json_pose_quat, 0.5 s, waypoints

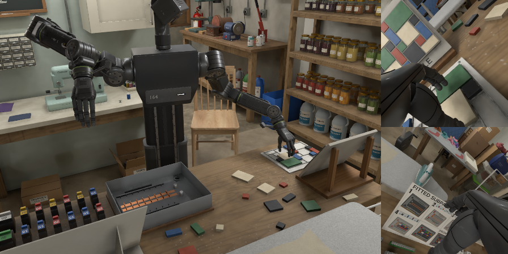R 489 -287 462, 0 0 -100, 100 0 0, 81, tips 13 -10 103, 18 89 104, 3 90 105, -11 90 102, -24 88 86. L 152 550 43, 12 3 -99, -97 -23 -12, 62, tips 13 0 105, 19 -75 106, 5 -75 106, -8 -35 50, -18 -34 45. Base. Camera 1478 -191 837, -90 19 -41, 22 98 -3
{"right": {"position": [0.489, -0.287, 0.462], "rotation": [0.000, -0.707, -0.707, 0.000], "gripper": 0.081, "thumb": [0.013, -0.010, 0.103], "index": [0.018, 0.089, 0.104], "middle": [0.003, 0.090, 0.105], "ring": [-0.011, 0.090, 0.102], "little": [-0.024, 0.088, 0.086]}, "left": {"position": [0.152, 0.550, 0.043], "rotation": [0.048, -0.783, 0.619, -0.037], "gripper": 0.062, "thumb": [0.013, 0.000, 0.105], "index": [0.019, -0.075, 0.106], "middle": [0.005, -0.075, 0.106], "ring": [-0.008, -0.035, 0.050], "little": [-0.018, -0.034, 0.045]}, "base": [0.000, 0.000, 0.000]}

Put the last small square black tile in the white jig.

{"right": {"position": [0.490, -0.287, 0.461], "rotation": [0.001, -0.707, -0.707, 0.001]}, "left": {"position": [0.259, 0.490, 0.064], "rotation": [0.038, -0.814, 0.579, -0.027], "gripper": 0.040, "thumb": [0.013, -0.014, 0.105], "index": [0.019, -0.065, 0.106], "middle": [0.005, -0.065, 0.106], "ring": [-0.008, -0.034, 0.055], "little": [-0.018, -0.033, 0.050]}}
